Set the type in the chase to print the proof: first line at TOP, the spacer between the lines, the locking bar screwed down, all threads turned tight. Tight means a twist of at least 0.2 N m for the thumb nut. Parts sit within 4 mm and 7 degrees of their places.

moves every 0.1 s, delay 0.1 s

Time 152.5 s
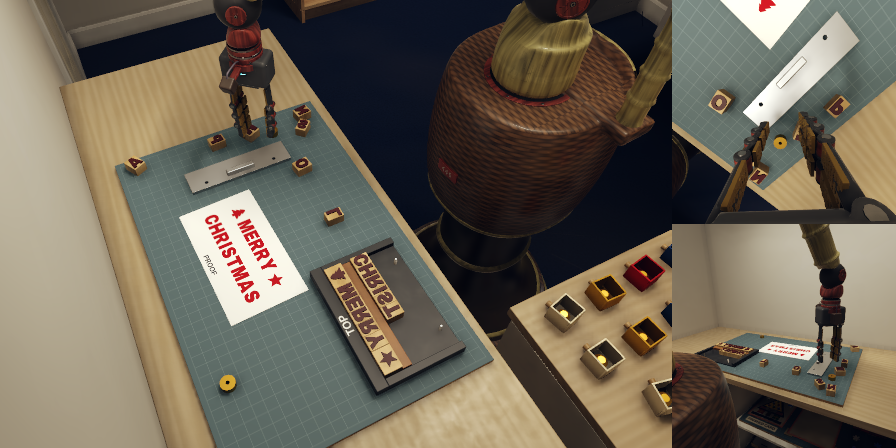C553 R455700466501600499406501534044e523551470

R491506515501518501500
R497504506501508501500
hold
hold
hold
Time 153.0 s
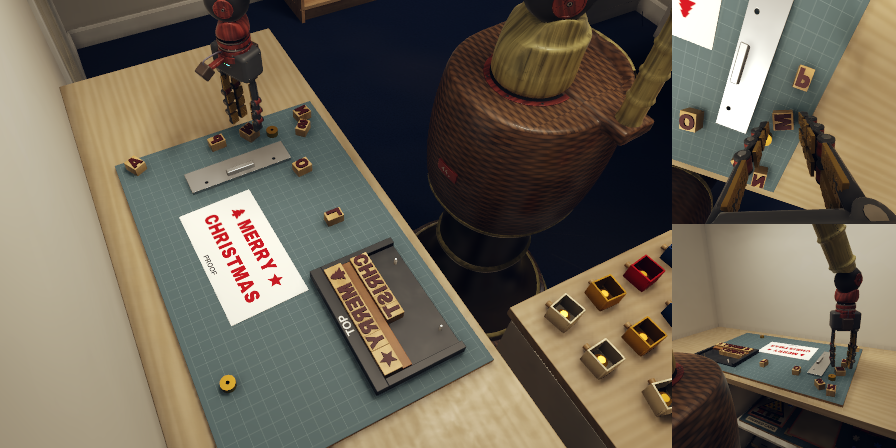C553 R450703474500600499421501561044e519555474

hold
hold
R501498499
R501498498
hold
hold
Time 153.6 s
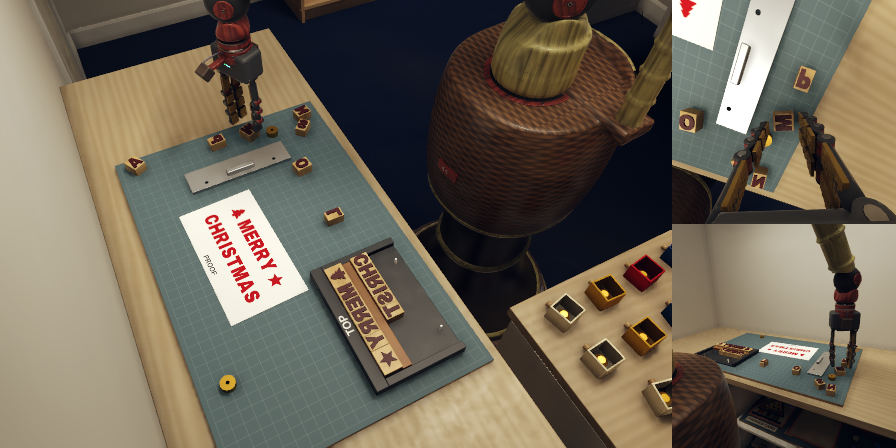C553 R449703474500600500421500561044e519555474

hold
R502501500
R502505499
R502508499
R502508500
R501506500
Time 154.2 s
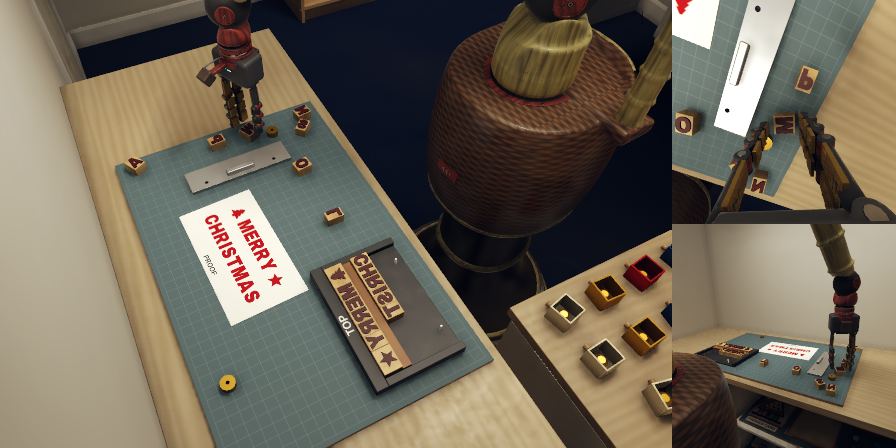C553 R450706474500600500421500561044e518556474

R501503500
hold
hold
R501498500500501500486
hold
hold
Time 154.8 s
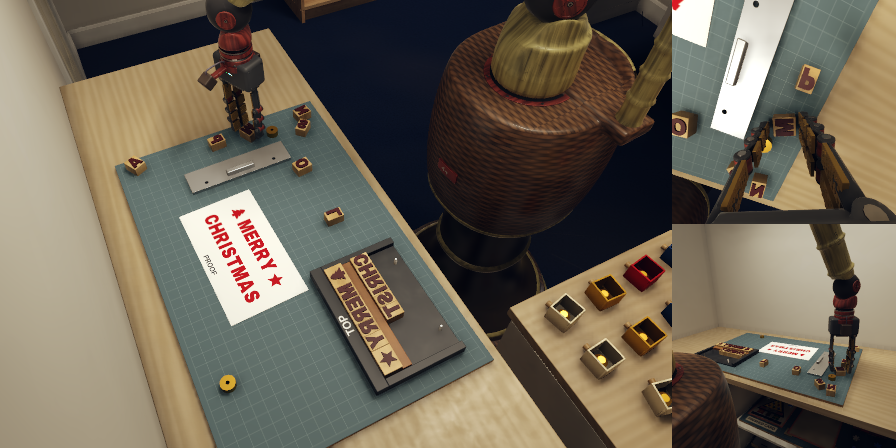C553 R450708474500600499421500561044e516557474

hold
hold
hold
hold
R501499499500500501495
hold
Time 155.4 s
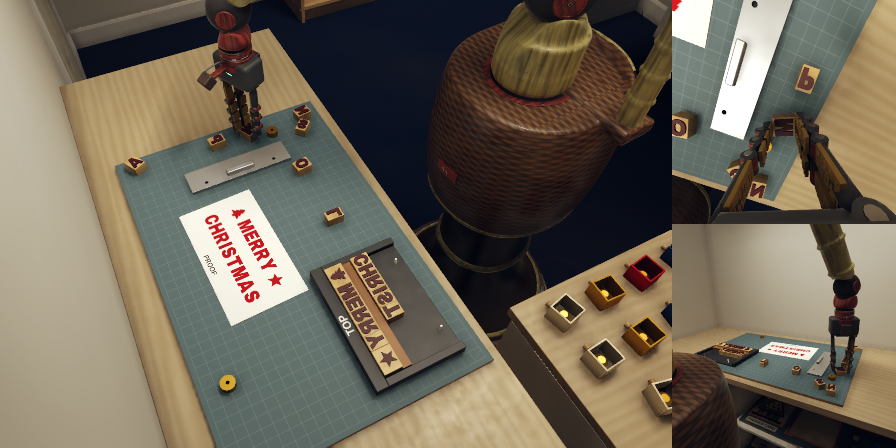C553 R450708474500600499421500562033e516558474

hold
hold
hold
R501492500
R501486500
R501479500
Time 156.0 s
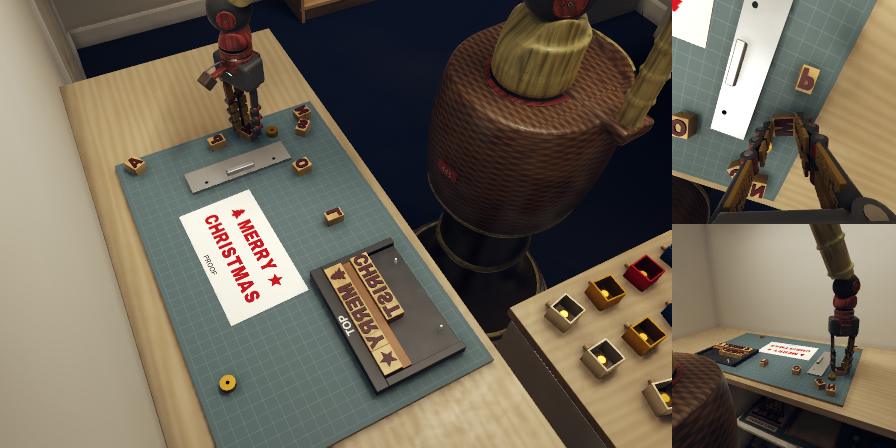C553 R450708474500600500421500561033e517557474

R503478499500499500500
R505481495500494499500
R509487488500487499500
R516491476500476500500
R523491465500466500500
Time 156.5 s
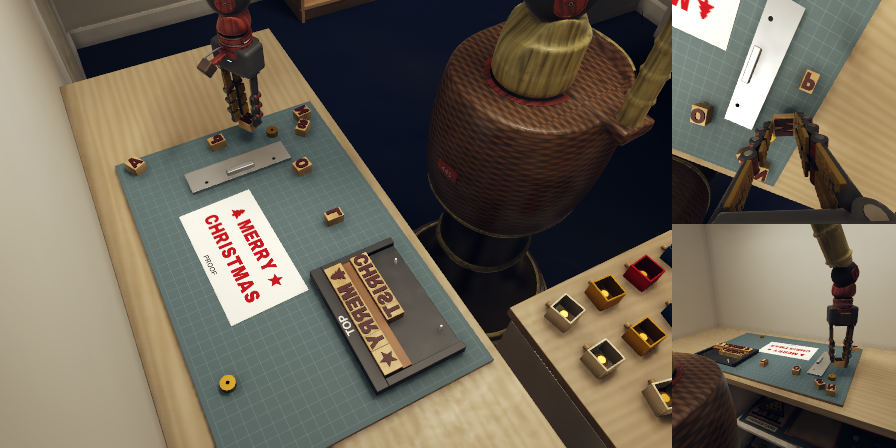C553 R451698471500600499416500554033e522551473

R529492456500456500500
R532492451500450499500
R534494449499448499500
R534495449499447499500
R534496450499447499500
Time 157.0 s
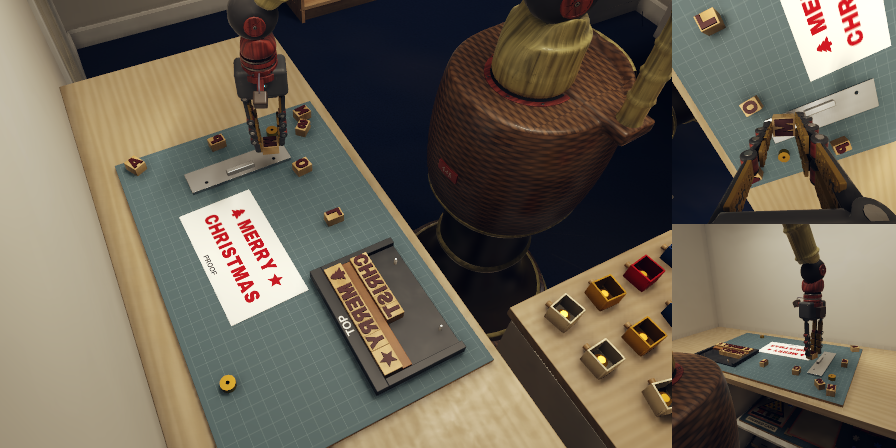C553 R466695449500600500403500478033e531545461

R533495449499447499500
R533496449499447499500
R533497449499447499500
R534498449499447499500
R533498449499447499500
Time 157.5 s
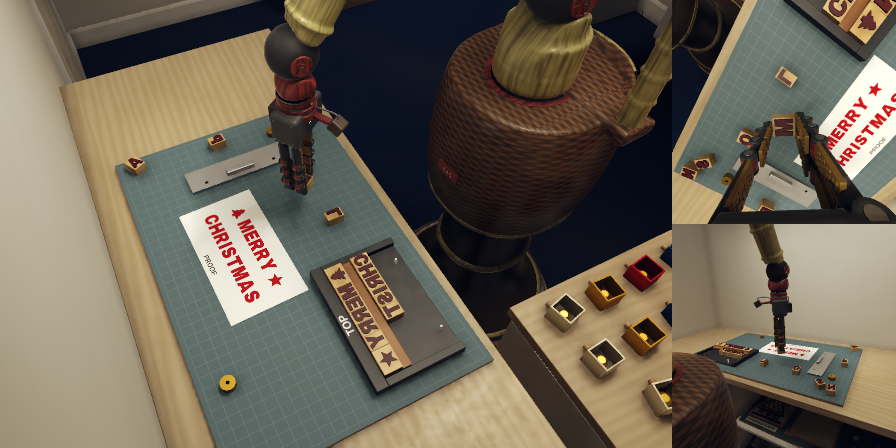C553 R483694422500600501464501407033e541542448

R533499450499447499500
R533499450499447499500
R533500450499447499500
R532501449499447499500
R532502449498448499500
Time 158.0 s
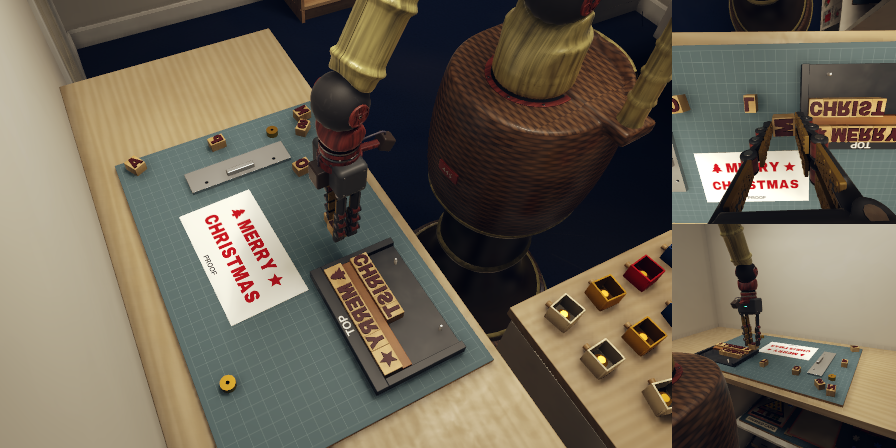C553 R501694395499600502557502418033e550541435

R532501449498448499500
R533502450499447499500
R532502450499447499500
R529503454499452499500
R525504461498459499500
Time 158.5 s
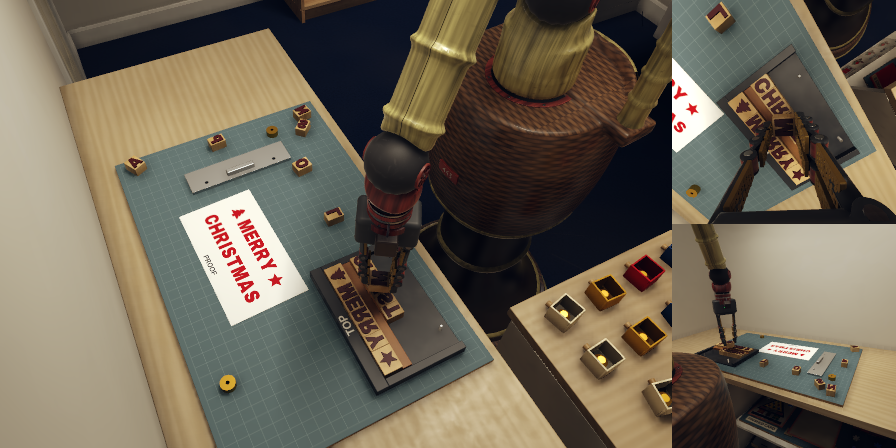C553 R517695371499600501599501490033e557545421

R518506473498471499500
R511506484499482500500
R504504493499492500500
hold
hold
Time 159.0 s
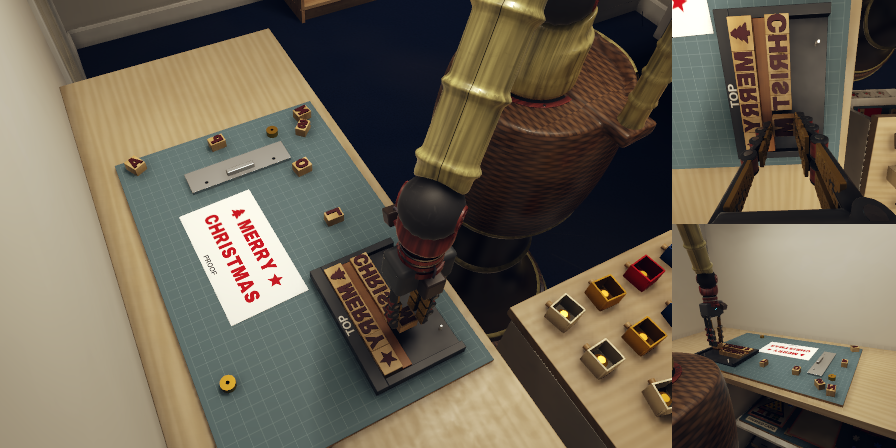C553 R527699355499600500589501545033e560549413

hold
hold
hold
R500498502
hold
hold
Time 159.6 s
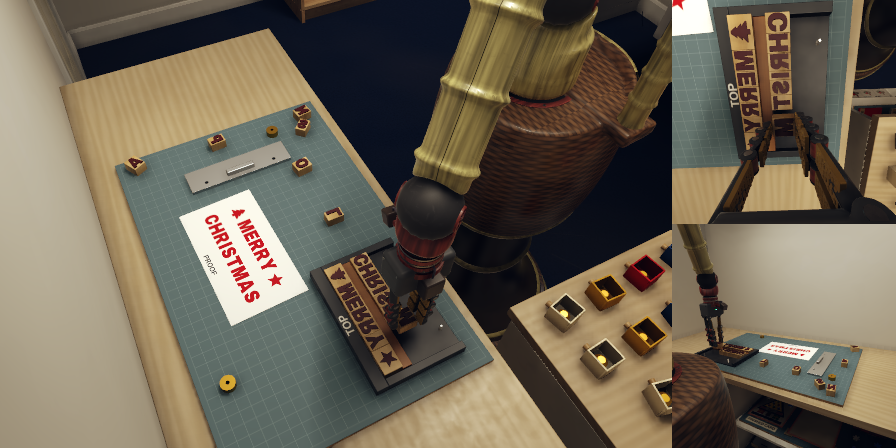C553 R527699355499600499589501545033e560549413

hold
R500500502
R500502503
R501505503
R501508502
R501510501
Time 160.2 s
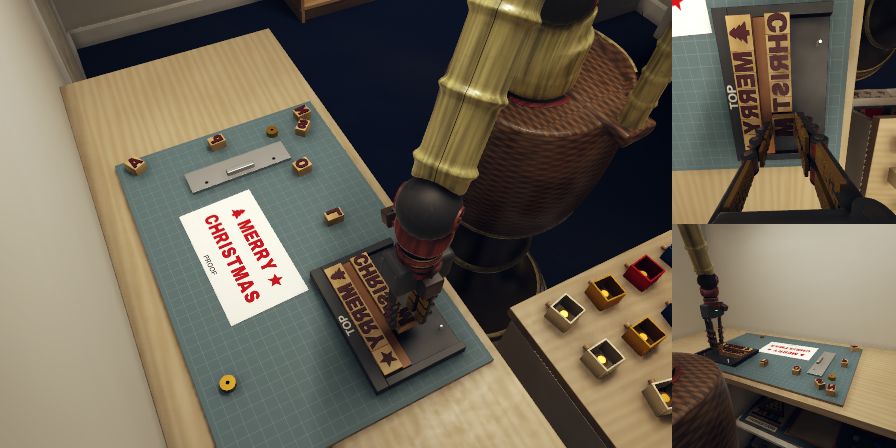C553 R527700355500600499589501545033e560549413

R500510501
R499507501
R498503502
R498500502
R498500502500500500510
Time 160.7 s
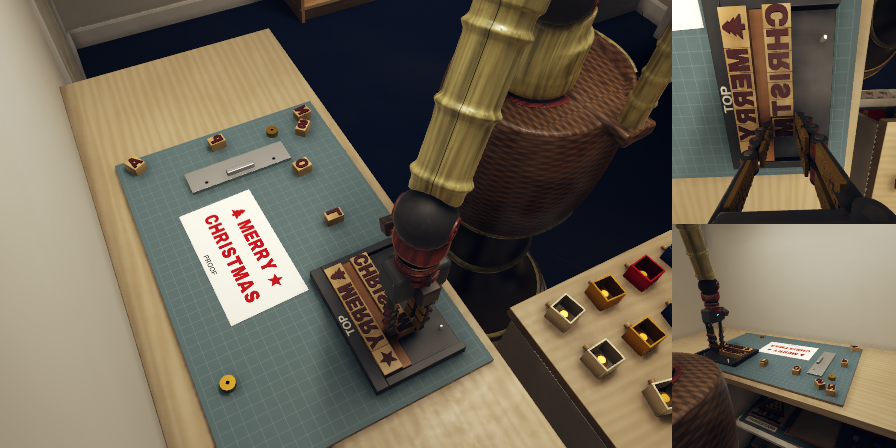C553 R526705355500600500589501545033e558552411

R499499502500500500507
hold
hold
hold
hold
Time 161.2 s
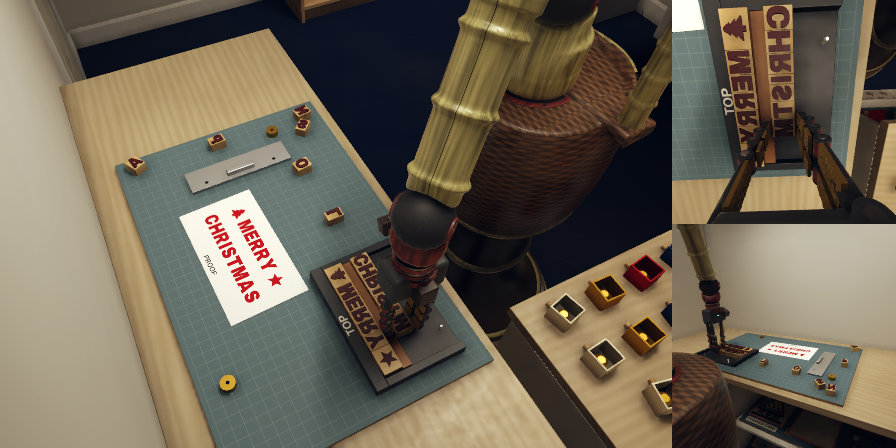C553 R526706356500600500589501545038e558553410

hold
hold
hold
hold
R500491501
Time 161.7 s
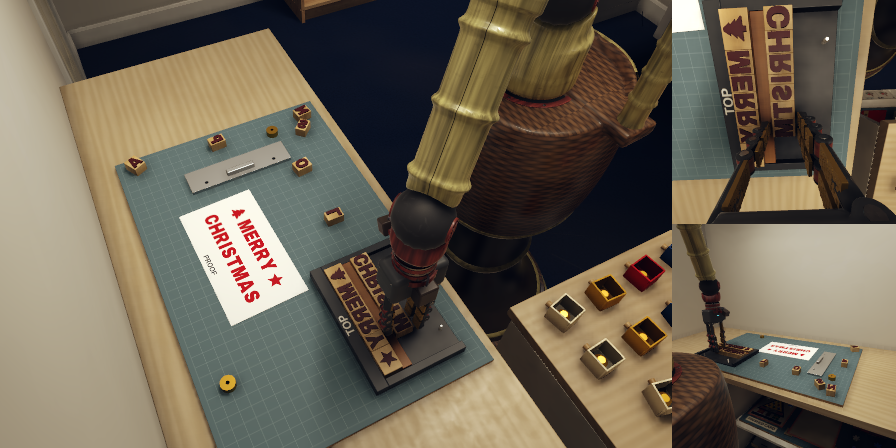C553 R526706356500600500589501545040e558553410

R499485502500500500504
R495484505500501500500
R488488510500502500500
R476491518500505500500
R466492525500508500500
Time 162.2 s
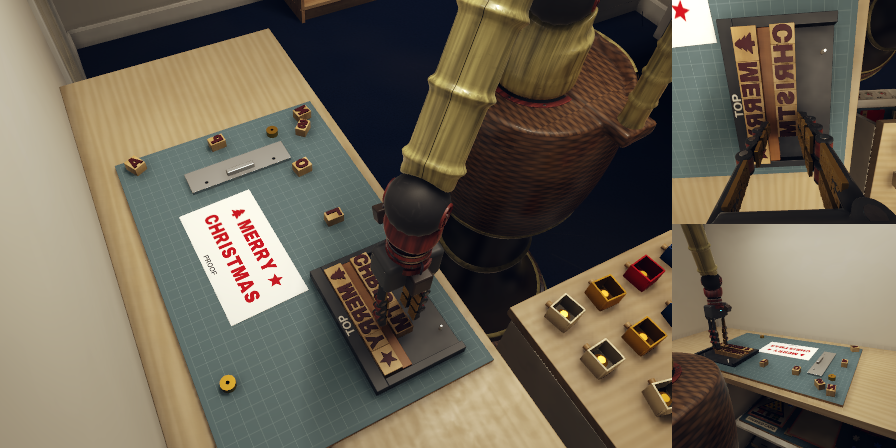C553 R522700358499600500590501543043e558550414

R457493532500511500500
R451494536500512500500
R449495538500512500500
R449495538500512501500
R449496538500512501500
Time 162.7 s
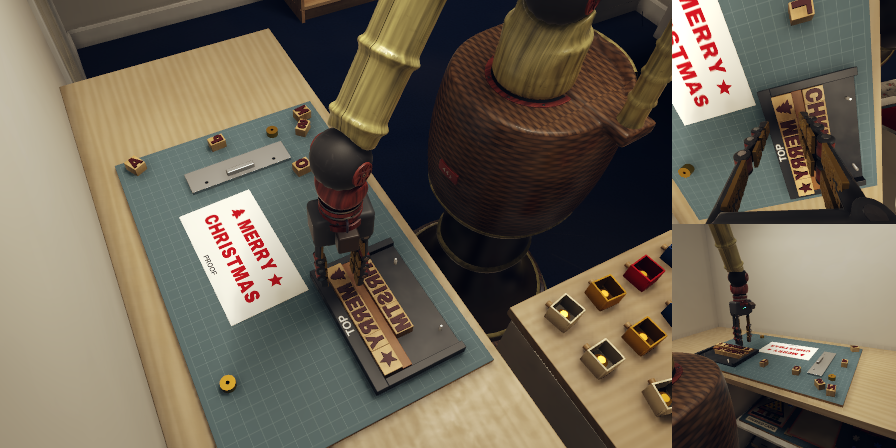C553 R497698375501600499597500524044e546549423

R448496538501512501500
R448497538501512501500
R448497537501512501500
R449498538501513501500
R448498538500513501500
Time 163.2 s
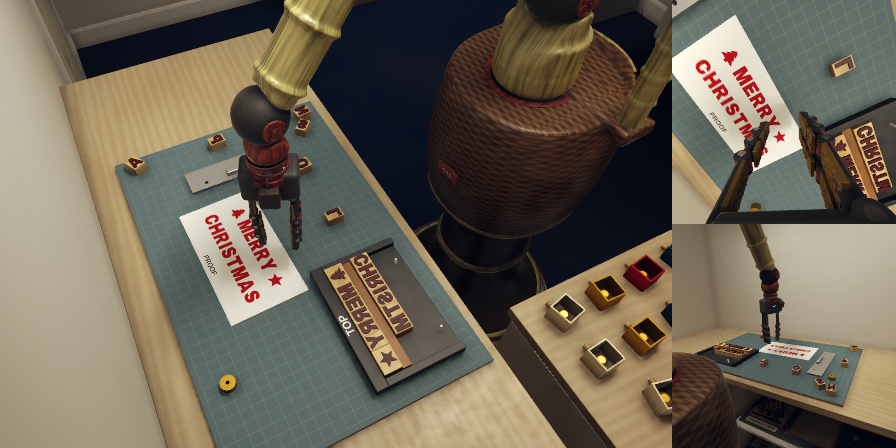C553 R470697394500600499600500502044e533552433

R448499538500512501500
R448500538501512501500
R448500538501512501500
R449500537501512501500
R449500537500512501500
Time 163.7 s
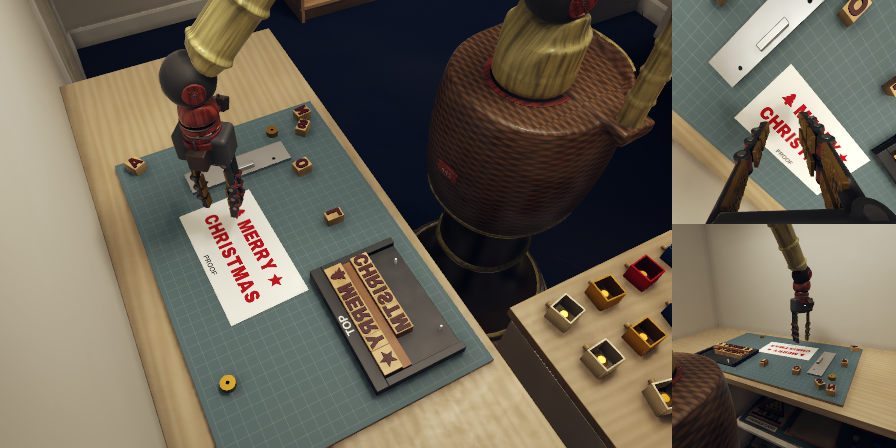C553 R442697414500600500598500480044e518559442

R449501537500512501500
R449501537501512501500
R449502537501513501500
R449502536500512501500
R450503536500512501500
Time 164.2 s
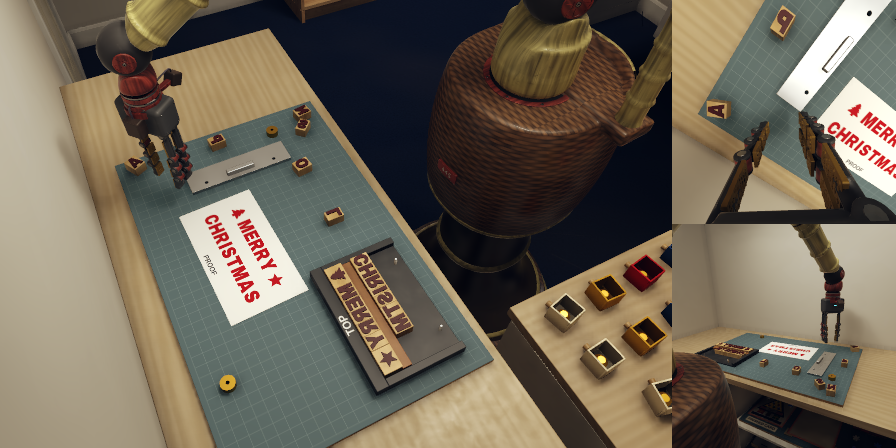C553 R414699433501600500591499458044e503572452

R455503533501511502500
R462504528501510502500
R473505519500507501500
R484506511500504501500
R494504504
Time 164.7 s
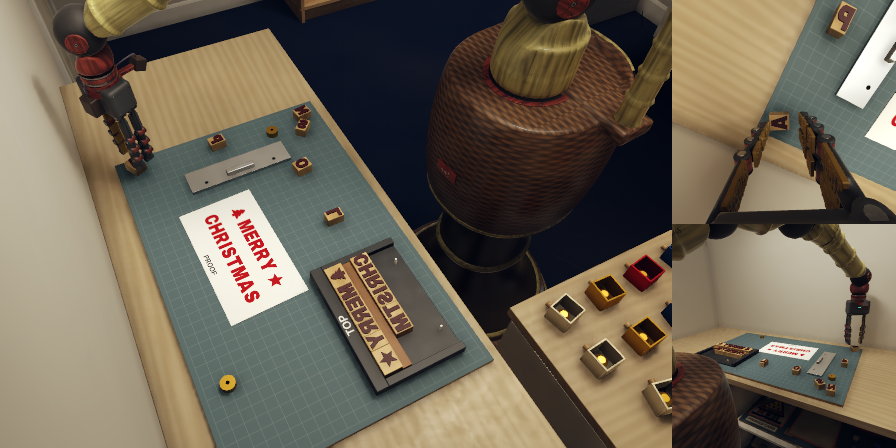C553 R393702448501600499583499444044e491591460

hold
hold
hold
hold
hold
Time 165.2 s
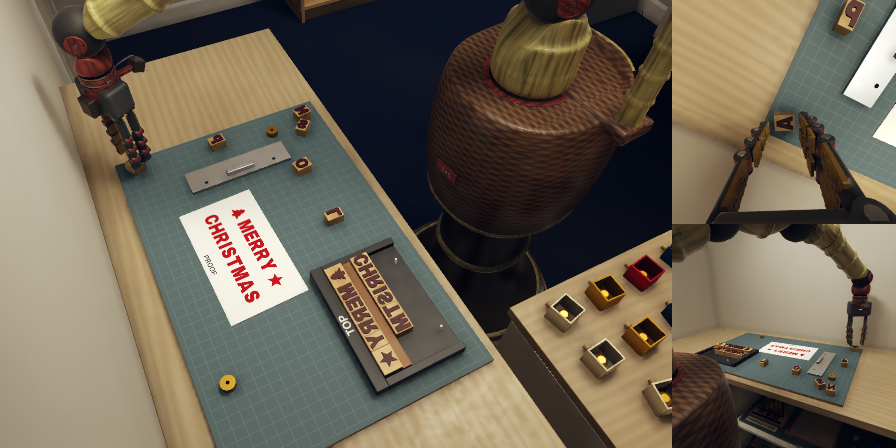C553 R392703448500600500582500443044e490594461

R502498499
hold
hold
hold
hold
R502501499
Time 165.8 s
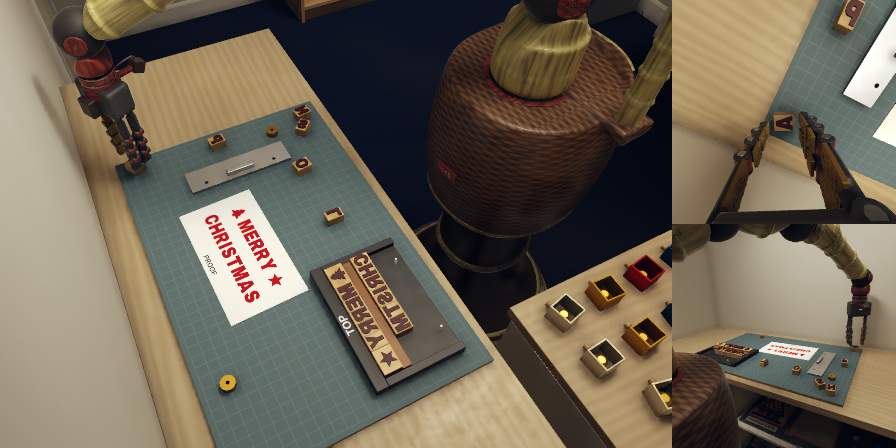C553 R392703448500600500582500443044e490594461

R502504499
R502508499
R502508500
R502506500
R502503500
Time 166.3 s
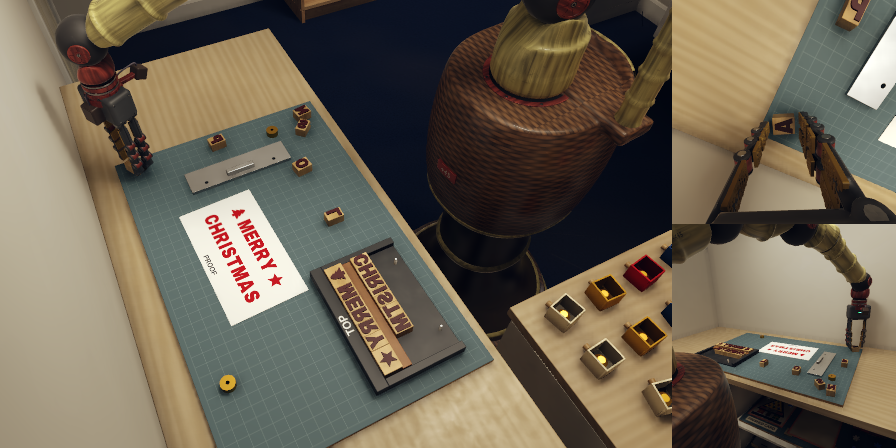C553 R392707448500600500582500443044e489596460

hold
hold
R502498500500500501486
hold
R501498500500500500500
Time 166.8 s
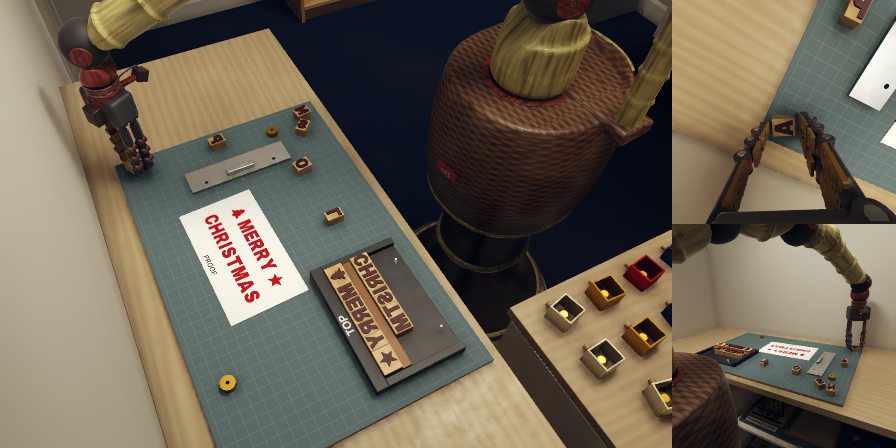C553 R393708448499600500582501443044e489596460

hold
hold
R502498499
hold
hold
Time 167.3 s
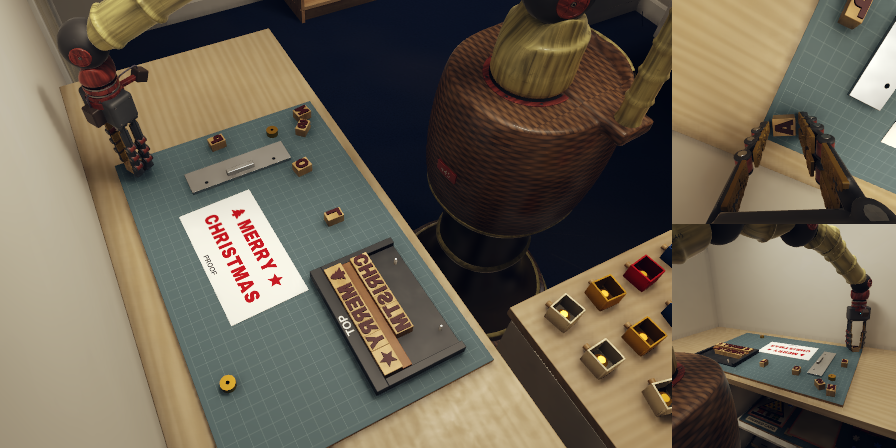C553 R392708448499600500582500443044e489597460

hold
hold
hold
R502498500500500500495
hold
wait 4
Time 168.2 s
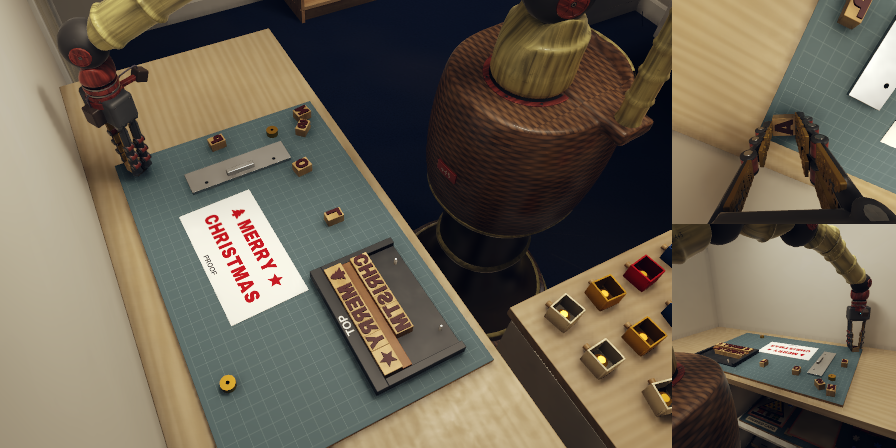C553 R392708448500600500582500443033e489596460

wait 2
R502492500
R502485500
R501478500
R503477499
R507481496500499500500
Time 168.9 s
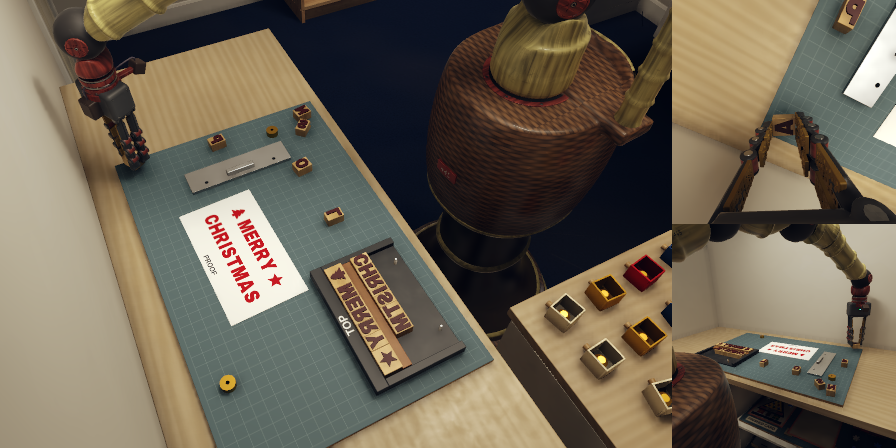C553 R392702448499600500582500443033e490593461

R513487491500497500500
R523490483500495500500
R535492475500493500500
R544492468501490500500
R549492465501489499500
